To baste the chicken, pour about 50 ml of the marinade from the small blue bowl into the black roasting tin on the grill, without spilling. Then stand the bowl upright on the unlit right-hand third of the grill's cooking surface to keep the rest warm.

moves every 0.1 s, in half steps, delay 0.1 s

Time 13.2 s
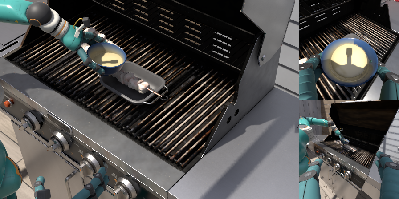C543 R454710418513514598597478490126t500425646i512574647m488574647e429768330 L453737559570572503504500400104t500561646i512436647m488443647e339701569

hold
hold
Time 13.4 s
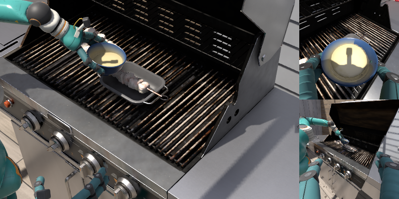C543 R454710418513514598597478490126t500425646i512574647m488574647e429768330 L453737559570572503504500400104t500561646i512436647m488443647e339701569

hold
hold
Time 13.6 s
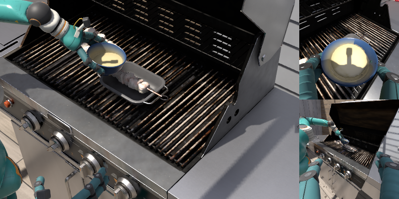C543 R454710418513514598597478490126t500425646i512574647m488574647e429768330 L453737559570572503504500400104t500561646i512436647m488443647e339701569

L504500500500500504500
L510502499500500512500
